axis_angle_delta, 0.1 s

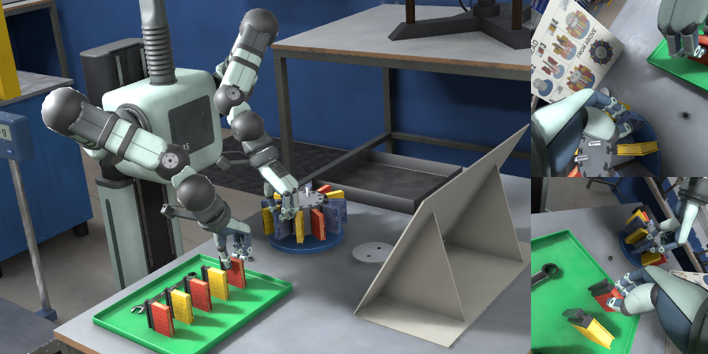R 457 -266 56, 1 -9 -100, 3 100 -9, 7, tips 13 31 105, 18 52 104, 3 50 103, -8 34 56. L 454 -95 87, -10 1 -99, -99 3 11, 7, tips 13 -28 104, 20 -47 105, 5 -48 105, -8 -35 48. Base. Camera 1416 -1276 784, -60 71 -37, 79 61 -9

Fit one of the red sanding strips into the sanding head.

right gripper: 0.0; thumb: 0.0 1.3 -0.4; index: -0.1 -0.6 -0.2; middle: 0.0 -0.6 -0.3; ring: 0.0 0.0 0.0
left position: 0.0 0.0 1.3; rotation: 0.98 0.21 -0.02 0.3; gripper: 0.0; thumb: 0.1 -1.4 -0.5; index: -0.1 0.7 -0.3; middle: -0.1 0.5 -0.2; ring: 0.0 -0.1 -0.1
base: 0.0 0.0 0.0
